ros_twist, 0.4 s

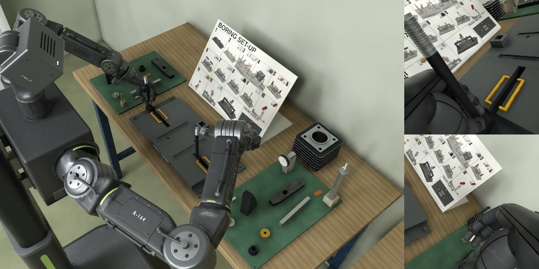R 469 -300 260, 0 0 -100, 94 34 0, 26, tips 13 20 105, 20 59 105, 5 59 105, -9 33 55, -18 33 50. L 467 215 51, -5 -31 -95, -87 48 -11, 3, tips 13 -31 104, 20 -45 105, 5 -48 105, -8 -35 47, -18 -35 42. Base. Camera -51 -797 1162, 40 52 -76, 79 -61 0

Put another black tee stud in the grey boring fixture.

right_twist: {linear: {x: 0.000, y: 0.000, z: 0.000}, angular: {x: 0.00, y: 0.00, z: 0.00}}
right_gripper: {position: 0.027}
right_thumb: {thumb_x: 0.000, thumb_y: 0.000, thumb_z: 0.000}
right_index: {index_x: 0.000, index_y: 0.000, index_z: 0.000}
right_middle: {middle_x: 0.000, middle_y: 0.000, middle_z: 0.000}
right_ring: {ring_x: 0.000, ring_y: 0.000, ring_z: 0.000}
right_little: {little_x: 0.000, little_y: 0.000, little_z: 0.000}
left_twist: {linear: {x: 0.002, y: -0.010, z: -0.010}, angular: {x: 0.00, y: 0.00, z: 0.00}}
left_gripper: {position: 0.000}
left_thumb: {thumb_x: 0.000, thumb_y: 0.000, thumb_z: 0.000}
left_index: {index_x: 0.000, index_y: 0.000, index_z: 0.000}
left_middle: {middle_x: 0.000, middle_y: 0.000, middle_z: 0.000}
left_ring: {ring_x: 0.000, ring_y: 0.000, ring_z: 0.000}
left_little: {little_x: 0.000, little_y: 0.000, little_z: 0.000}
cmd_vel: {linear: {x: 0.000, y: 0.000}, angular: {z: 0.000}}
